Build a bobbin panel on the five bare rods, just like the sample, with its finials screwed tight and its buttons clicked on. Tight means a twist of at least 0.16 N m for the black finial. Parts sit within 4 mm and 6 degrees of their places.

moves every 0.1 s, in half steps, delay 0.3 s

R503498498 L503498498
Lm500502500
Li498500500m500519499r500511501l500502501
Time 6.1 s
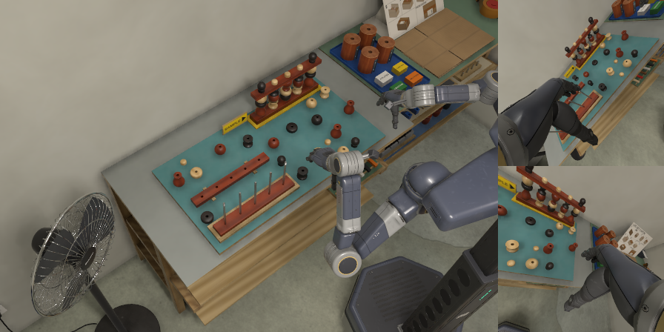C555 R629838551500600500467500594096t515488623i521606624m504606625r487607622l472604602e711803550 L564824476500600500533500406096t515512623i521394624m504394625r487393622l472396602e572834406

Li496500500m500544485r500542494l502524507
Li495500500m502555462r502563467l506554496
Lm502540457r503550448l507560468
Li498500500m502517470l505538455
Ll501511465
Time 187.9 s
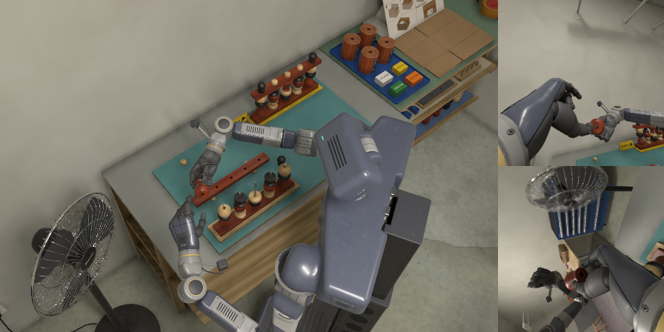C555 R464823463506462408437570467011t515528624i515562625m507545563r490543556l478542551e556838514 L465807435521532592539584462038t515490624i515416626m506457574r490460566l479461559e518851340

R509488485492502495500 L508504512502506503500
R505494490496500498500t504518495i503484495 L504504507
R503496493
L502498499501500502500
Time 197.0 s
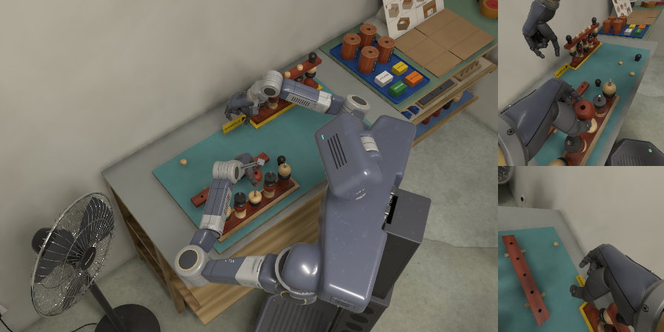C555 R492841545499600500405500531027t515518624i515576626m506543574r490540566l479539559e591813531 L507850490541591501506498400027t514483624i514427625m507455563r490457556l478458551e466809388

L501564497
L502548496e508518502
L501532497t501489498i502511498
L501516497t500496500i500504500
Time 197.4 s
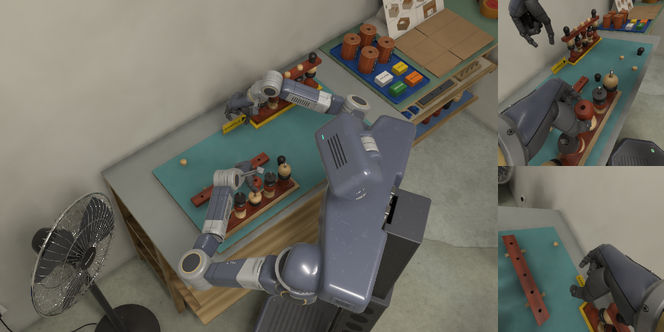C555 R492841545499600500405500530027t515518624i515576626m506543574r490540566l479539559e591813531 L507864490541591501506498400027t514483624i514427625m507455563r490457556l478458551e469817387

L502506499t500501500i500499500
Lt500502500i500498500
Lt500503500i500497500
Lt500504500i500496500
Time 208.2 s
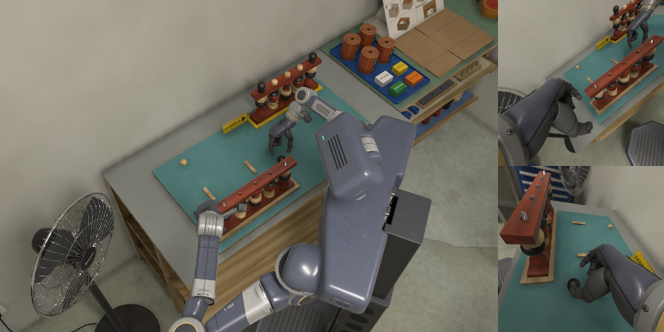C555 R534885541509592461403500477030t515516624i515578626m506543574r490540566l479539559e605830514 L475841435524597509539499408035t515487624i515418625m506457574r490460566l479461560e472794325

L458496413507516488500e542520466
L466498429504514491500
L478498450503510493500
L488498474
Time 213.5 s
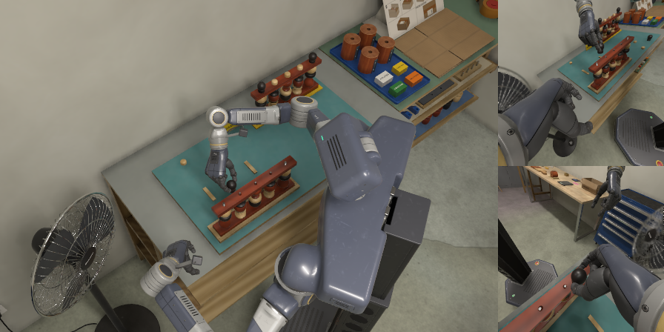C555 R484845473539591486464500407019t515523624i515568625m506545562r490542556l478541551e540811527 L461841406540591509522500402035t515487624i515418625m506457574r490460566l479461560e487802312

R501512497
hold
hold
R503500501
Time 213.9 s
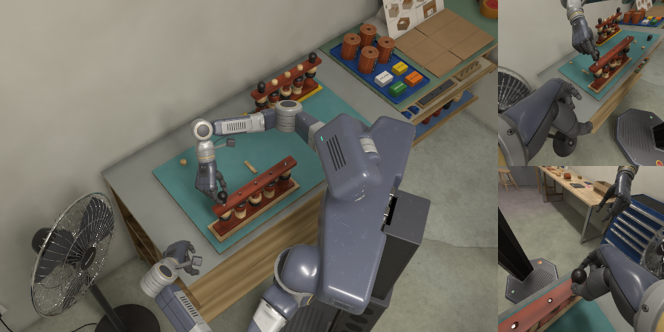C555 R479848467539591489472501404019t515523624i515568625m506545562r490542556l478541551e536811524 L461841406540591509522500402035t515487624i515418625m506457574r490460566l479461560e487802312

hold
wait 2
R506498501
hold
hold
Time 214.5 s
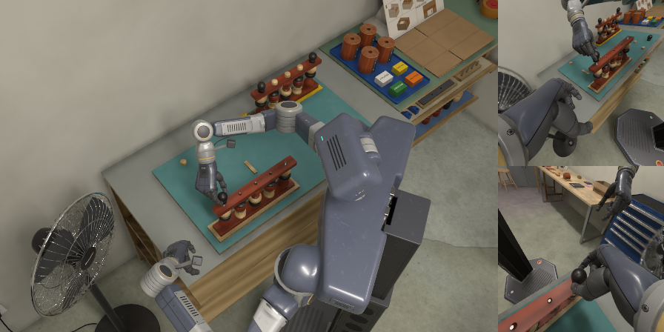C555 R479848467539591489472501404019t515523624i515568625m506545562r490542556l478541551e536812524 L461841406540591509522500402035t515487624i515418625m506457574r490460566l479461560e487802312

hold
R503506501
R504514500
R504516500
R504514500500500500500
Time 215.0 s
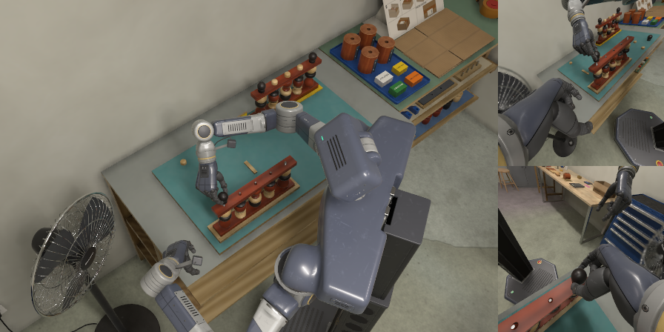C555 R480848467539591489472501404019t515523624i515568625m506545562r490542556l478541551e536812524 L461841406540591509522500402035t515487624i515418625m506457574r490460566l479461560e487802312

R503512501
R503512501t500510498i501491498
R502508499t500503499i500497499
R503504501t500499500i500501500
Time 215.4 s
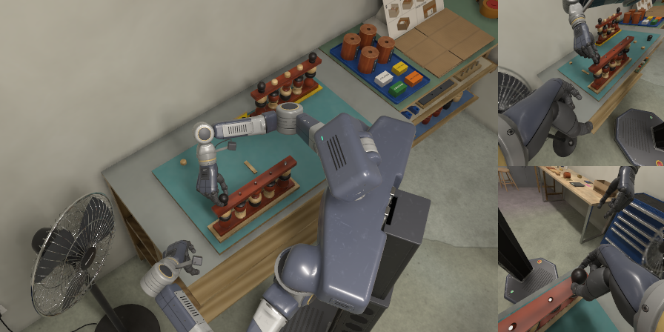C555 R480852467540591489472501404019t515523624i515568625m506545562r490542556l478541551e537814523 L461841406540591509522500402035t515487624i515418625m506457574r490460566l479461560e487802312

Rt500498500i500502500
Rt500497500i500503500
Rt500496500i500504500
Ri500506500m500499505r500500503l500499502
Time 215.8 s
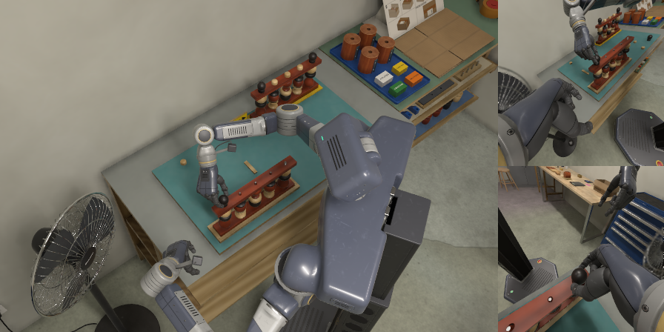C555 R480854467540591489472501404021t516521624i515569625m506545562r490542556l478541551e537815523 L461841406540591509522500402035t515487624i515418625m506457574r490460566l479461560e487802312

Rm500498507r500499504l500498505
Rm500498508r500498507l500499504
R502482499m500500506r500499505e495486503
R501458502t499501500i500499500m500501505r500499505l501499504e493476507
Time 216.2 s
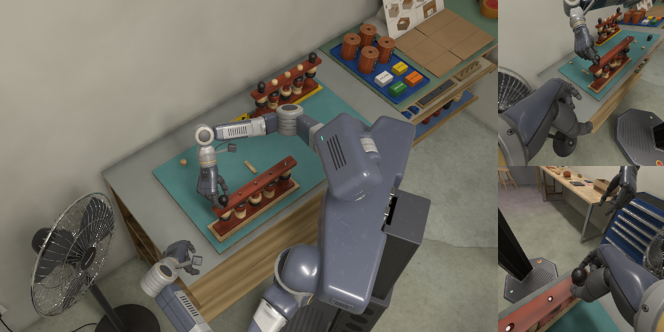C555 R480854467539591489471501404027t515517624i515575625m506544567r490542559l478540554e537815523 L461841406540591509522500402035t515487624i515418625m506457574r490460566l479461560e487802312

R496448512500510500500t500502500i501498500r500500503l501499504e499476513
R488450529500524500500t500507499i501493499m500500501r500500501l501500502e511480517
R481466541500532500500t500501500i500498500m500500501r500500501l500500501e520488516
R477492546500536500500t500505500i500495500m500500499r500500499l500500499e525500513
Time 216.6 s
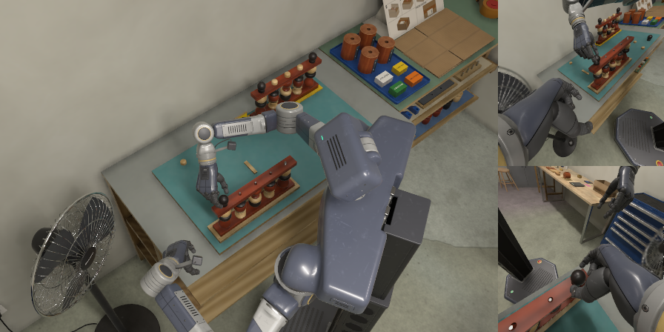C555 R480848468539591489471501404027t515518624i515576625m506544573r490540565l479539558e537811525 L461841406540591509522500402035t515487624i515418625m506457574r490460566l479461560e487802312

R478512547500536500500t500498501i500502501m500500501r500500501l500500501e528508511
R479520545500536500500t500504500i500496499m500500499r500500499l501500500e529512508
R479524545500536500500t500499500i500501500m500500501r500500501l500500501e528514506
R479528545500536500500e527514504
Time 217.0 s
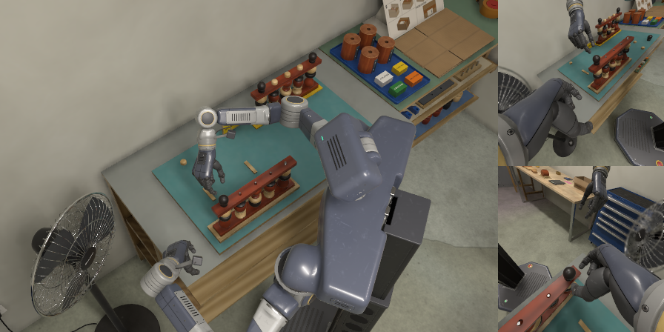C555 R475843476535591479448501415020t515522624i515571625m506544573r490540565l479539559e542810528 L461841406540591509522500402035t515487624i515418625m506457574r490460566l479461560e487802312

R479532545501538502500e525516503
R479532545501538502500e524518501
R479532545500536500500e521518499
R479534545500536500500e518516498
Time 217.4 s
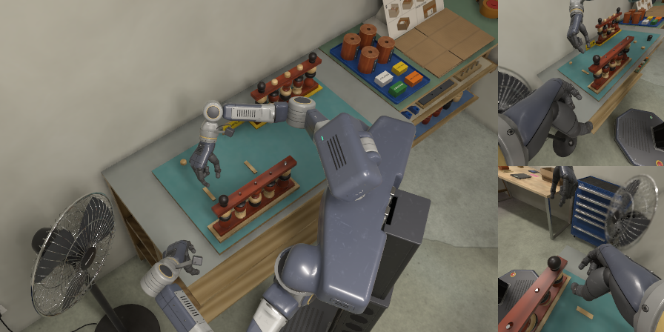C555 R468850487527591469423501436021t515522624i516572625m506543574r490540566l478539560e549813529 L461841406540591509522500402035t515487624i515418625m506457574r490460566l479461560e487802312

R478534543501536502500e518514498
R478534543501536502500
R479534545501536502500
R480534543501536502500
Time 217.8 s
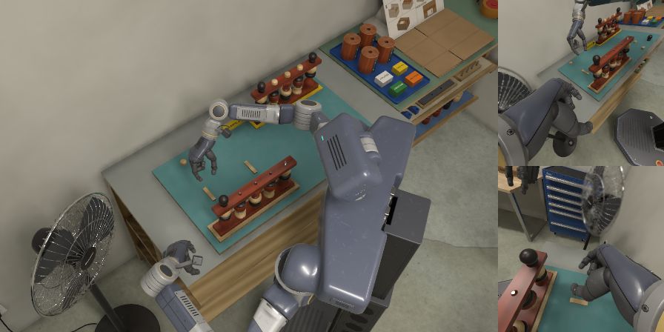C555 R463857496519591463410501456021t515521624i516572625m506543574r490540566l478539560e554817529 L461841406540591509522500402035t515487624i515418625m506457574r490460566l479461560e487802312

R480534543500536500500
R479534542500538500500
R478532543501538502500e505506497
R478532543501536502500
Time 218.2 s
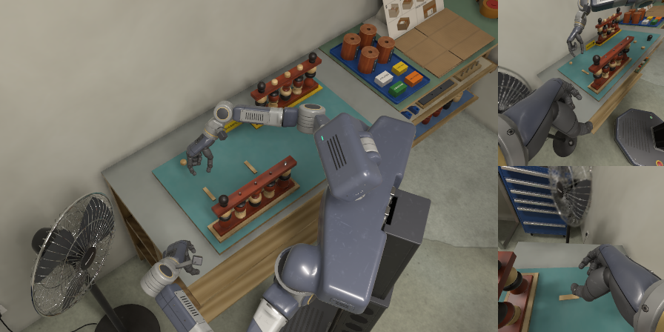C555 R457864506508591460401501483021t515521624i516572625m506543574r490540566l478539560e557821528 L461841406540591509522500402035t515487624i515418625m506457574r490460566l479461560e487802312

R479534542503536501500
R478534540502536499500
R476532541500536500500
R478534540501536502500
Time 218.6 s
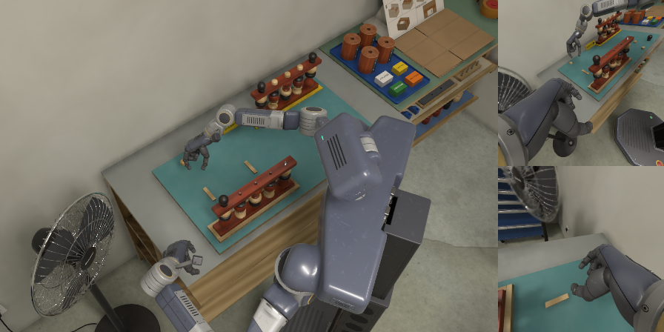C555 R452872516496591459401501512021t515521624i516572625m506543574r490540566l478539560e557823527 L461841406540591509522500402035t515487624i515418625m506457574r490460566l479461560e487802312

R479534542501538502500
R479532542501538502500
R478534540501536502500e474500493
R478536540500536500500
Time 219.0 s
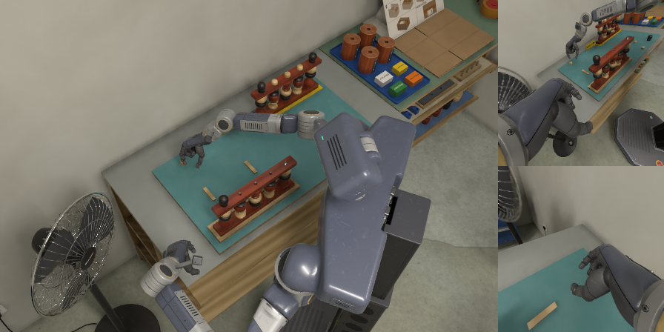C555 R445881526483591463409501542021t515521624i516572625m506543574r490540566l478539560e555825525 L461841406540591509522500402035t515487624i515418625m506457574r490460566l479461560e487802312

R478534540502536499500
R479532537503536501500
R484528531501530502500
R490520521500520500500
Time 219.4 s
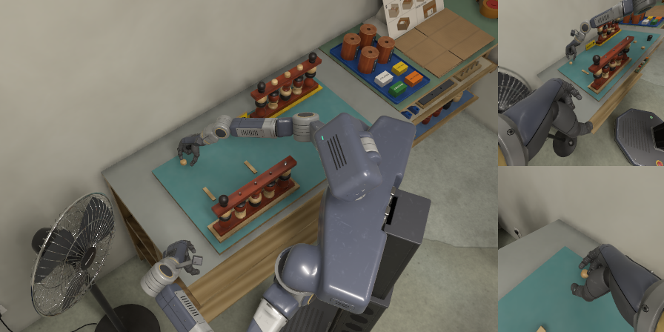C555 R440888535475591468422501563021t515521624i516572625m506543574r490540566l478539560e549825522 L461841406540591509522500402035t515487624i515418625m506457574r490460566l479461560e487802312

R494512513500512500500
R498508508500508500500
R502506503
R502502499
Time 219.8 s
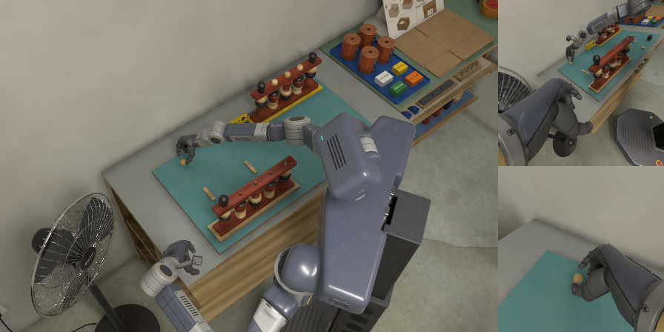C555 R436894541469591474436500577021t515521624i516572625m506543574r490540566l478539560e543826519 L461841406540591509522500402035t515487624i515418625m506457574r490460566l479461560e487802312

hold
hold
hold
hold
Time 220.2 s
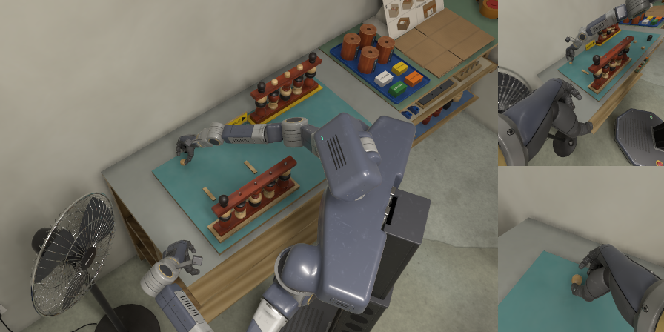C555 R436895542469591474437501578021t515521624i516572625m506543574r490540566l478539560e542826519 L461841406540591509522500402035t515487624i515418625m506457574r490460566l479461560e487802312

hold
R501496497
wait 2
R502500499
R503512501
R504522500t500503500i500496500
R503524498501500502500t500504500
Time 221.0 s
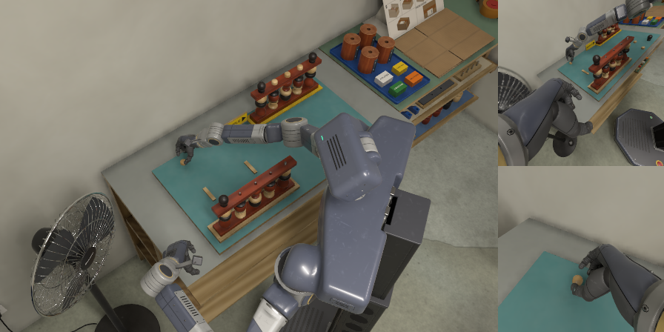C555 R435895542469591474437500578021t515521624i516572625m506543574r490540566l478539560e542826519 L461841406540591509522500402035t515487624i515418625m506457574r490460566l479461560e487802312

R502518499i500495500
R503512501t500503500i500495500
R502506499t500503500i500495500
Ri500495500
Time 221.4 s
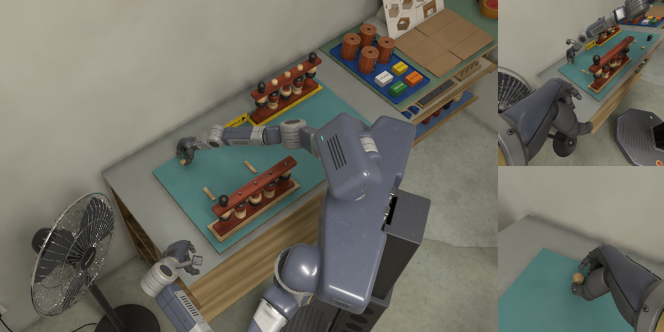C555 R435900542468591475437500578017t515524624i516569625m506543574r490540566l478539560e541827516 L461841406540591509522500402035t515487624i515418625m506457574r490460566l479461560e487802312

R503502498t500503500i500495500
Rt499500500i500499499
Rt500505499i500495498m500500499r500500499l501500499
Rt500510498i501490497m500500497r500500497l501500497
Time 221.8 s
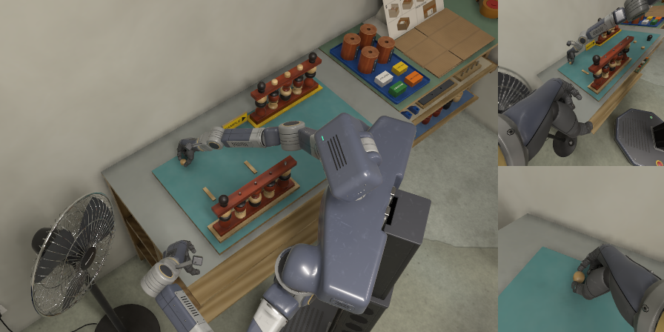C555 R435901542468591475437500578013t515526624i516564626m506543574r490540566l478539560e540827516 L461841406539591509522500402035t515487624i515418625m506457574r490460566l479461560e487802312

Rt501513497i502488497
R503498498m500500497r500500497l501500497
R509480492500496500500t501514497m500500497r500500497l501500497
R519458481500492500500i501489497m500500497r500500497e536494527
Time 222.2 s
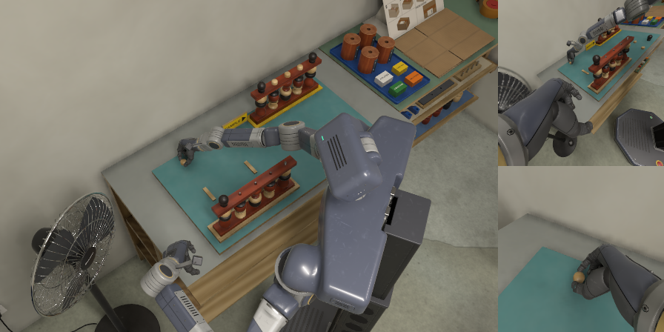C555 R435901542468591475437500578011t515526624i516561625m506544572r490540564l479539557e540827516 L461841406540591509522500402035t515487624i515418625m506457574r490460566l479461560e487802312

R538442464500484500500i501488496m500500497r500500497l500500498e560494535
R554438447500474500500t500511497i501489496m500500497r500500497l500500498e574500531
R560440438500470500500t501512497i502487496m500500497l500501498e576500525
R560442433500468500500i502488496m500500497r500501498
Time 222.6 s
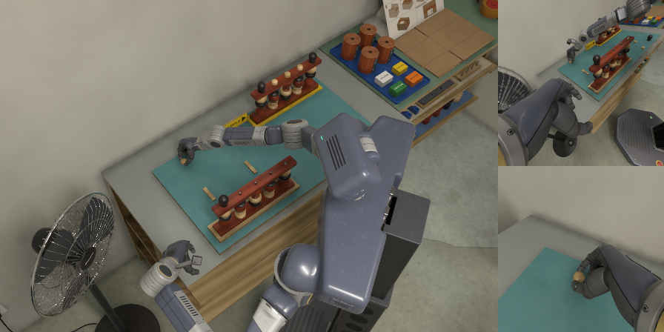C555 R438895539469591473434500575010t516528624i516562626m506544569r490540561l480539555e549827521 L461841406540591509522500402035t515487624i515418625m506457574r490460566l479461560e487802312

R560444433497466499500m500500497l500501499
R561446432497466499500r500501498l500501499
R563448431499466498500e553484516 L502500499
R563448431499466498500m500501499r499501499l500501499e546478516
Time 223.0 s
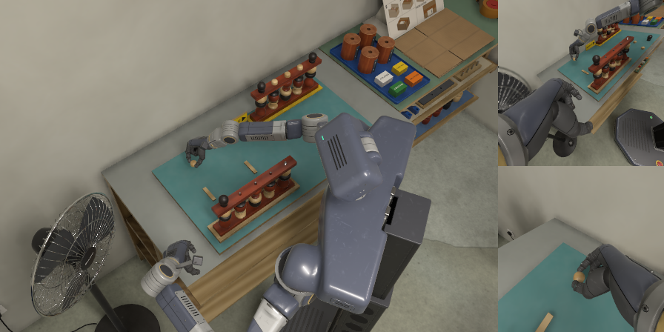C555 R451882525476592468419499559010t515528624i516562625m506544565r490540558l479540552e565827526 L461841406540591509522500402035t515487624i515418625m506457574r490460566l479461560e487802312

R561446432500466500500e542478514
R561446432498466501500e538478511
R561448432497468499500r500502499e535476511
R561448432499468498500
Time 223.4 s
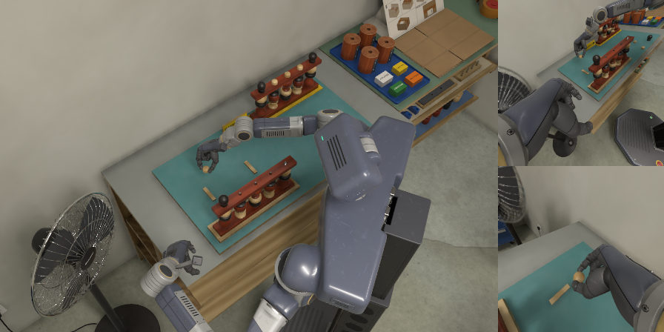C555 R465870510485592463407499537011t515527624i516562625m506544563r490541557l478541551e577823528 L461841406540591509522500402035t515487624i515418625m506457574r490460566l479461560e487802312

R561448432499466498500
R561450432499466498500
R560454433500466500500
R557464437498468501500e515482505
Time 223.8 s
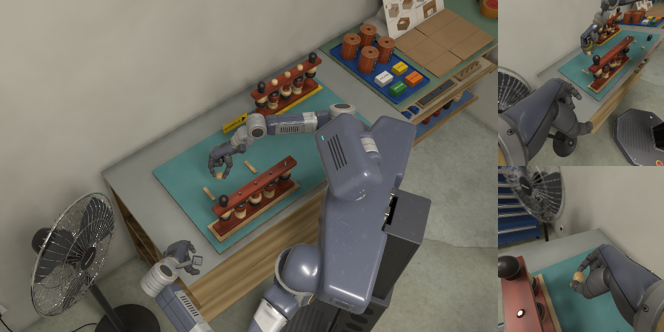C555 R480858494496591460401500510011t515527624i516562625m507545563r490543556l478541551e585818530 L461841406540591509522500402035t515487624i515418625m506457574r490460566l479461560e487802312

R543482451497476499500
R528498470499486498500
R514508484500492500500t501510497i501490497
R504510495t500506498i500494498
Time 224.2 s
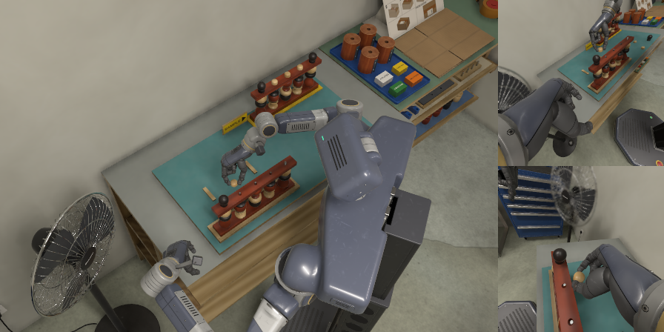C555 R491850482504591460401499490011t515527624i516562625m507545563r490543556l478541551e589815531 L461841406540591509522500402035t515487624i515418625m506457574r490460566l479461560e487802312

R502506499t500505499i500495499m500500501r500500501l500500501
Rm500500502r500499502
Rl500499502
Rm500500502
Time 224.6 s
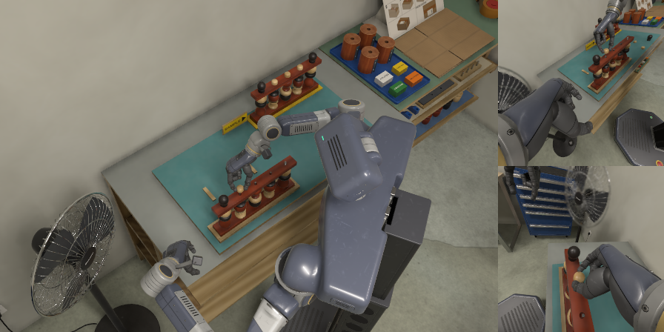C555 R494852479506591460401500485012t515527624i515562625m507545563r490543556l478541551e589816530 L461841406540591509522500402035t515487624i515418625m506457574r490460566l479461560e487802312

R501500502
R502508499
R502516496
R501518497
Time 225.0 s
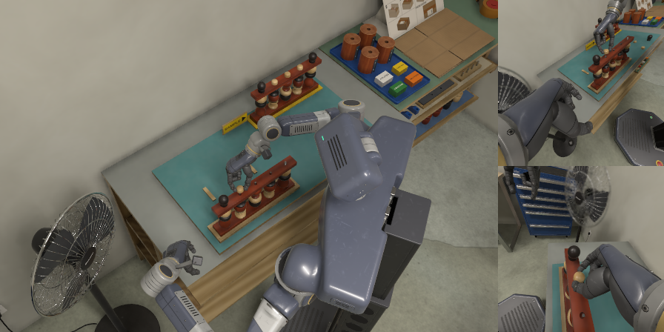C555 R494852479506591460401500485012t515527624i515563626m507545565r490542558l478541553e590816530 L461841406540591509522500402035t515487624i515418625m506457574r490460566l479461560e487802312

R502516499
R503512498
R502510499t501504499i501496499r500500501
R502508499t500501500i500499500r500500501
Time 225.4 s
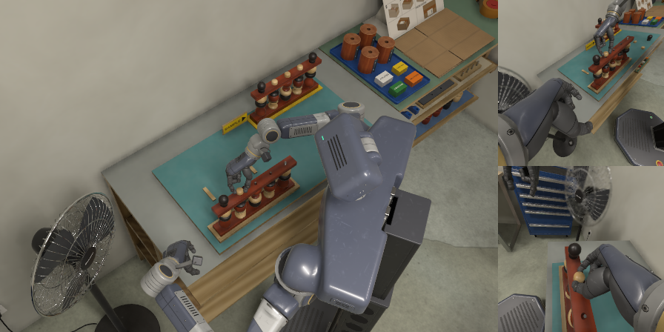C555 R494856478506591460401500485012t515527624i515563626m507545566r490542558l478540553e590818529 L461841406540591509522500402035t515487624i515418625m506457574r490460566l479461560e487802312

R502506499t500499500i500501500r500500499
Rt500498500i500502500r500500499
Rt500497500i500503500
Rt500496500i500504500
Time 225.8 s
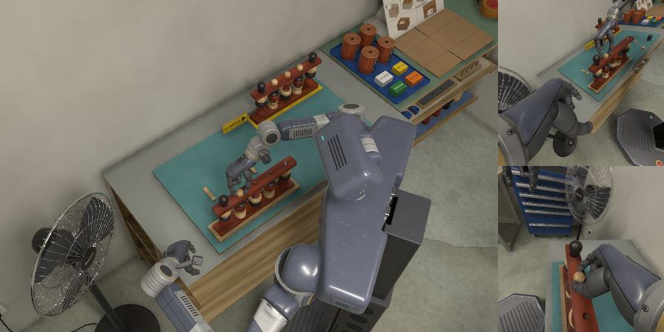C555 R493858478506591460401500485013t515526624i515563626m507545566r490542558l478540553e590819528 L461841406540591509522500402035t515487624i515418625m506457574r490460566l479461560e487802312

Rt500497500i500506500m500499503r500500502l501499502
Rt500499500m500498504l501498503
R503492501t500501500m500500503r500499506l501498503 L503490501
R503472501m500500505l501499503 L503472501
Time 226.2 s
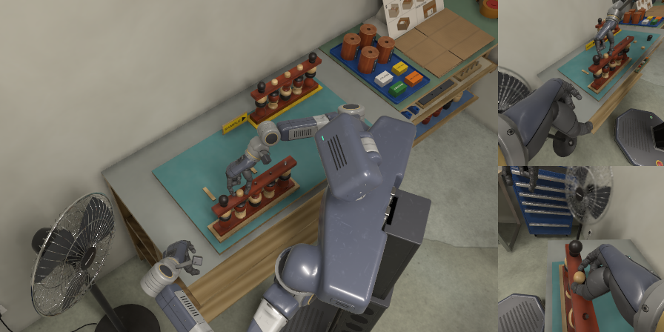C555 R493858478506591460401500485019t515522624i515568626m507544566r490542558l478540553e590819528 L461841406540591509522500402035t515487624i515418625m506457574r490460566l479461560e487802312

R502456499m500500505r500499505l500500502 L502450499e488468500
R503454498m500499503r500500502 L503428498
R502464499m500500502r500500502l500500501 L504422500
R502482499l500500501e495486508 L503438501
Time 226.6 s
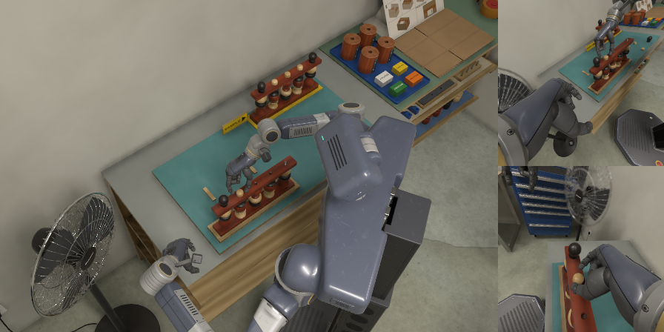C555 R493852478506591460401500485019t515523624i515571626m507543573r490540565l479538558e589817530 L461833406539591509522500402035t515487624i515418625m506457574r490460566l479461560e486799311

L503460501
Rl500501501 L502480499
hold
hold
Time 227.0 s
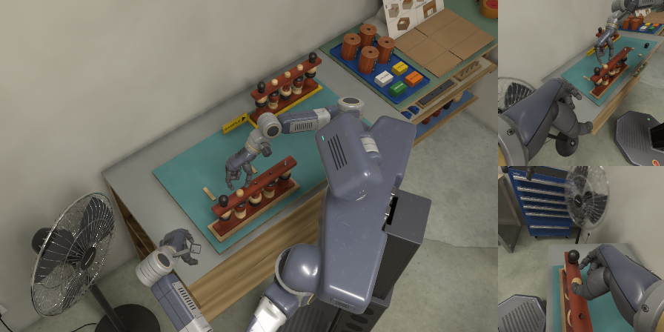C555 R493848478506591460401500485019t515523624i515571626m507543574r490541566l478538559e588814531 L461821406539591509522500402035t515487624i515418625m506457574r490460566l479461560e484792312

hold
B500500495
B500500483
B500500467
B499500454
